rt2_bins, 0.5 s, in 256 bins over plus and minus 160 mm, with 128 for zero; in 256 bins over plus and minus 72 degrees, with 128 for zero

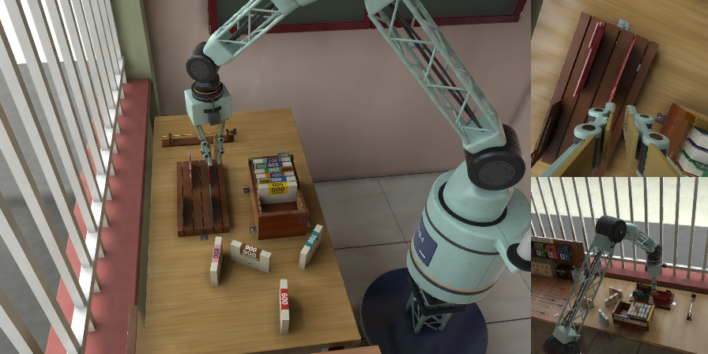R 783 -273 156, -1 0 -100, -97 -24 1, 14. Base. Camera 798 876 1156, -12 -71 -69, -99 14 2

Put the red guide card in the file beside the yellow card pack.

0 140 120 110 128 128 108 234 128 128 128
